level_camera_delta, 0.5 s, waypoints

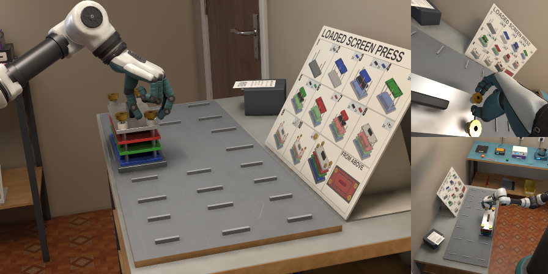R -139 335 1185, 0 100 -1, 100 0 1, 32, tips 15 23 124, 23 70 125, 6 70 125, -10 40 66, -21 39 60. Base. Camera 1327, -2 32 95, 100 7 0

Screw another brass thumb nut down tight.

R500500499501387501500t499500500i500500500m500500500r500500499l500500500 B500500500
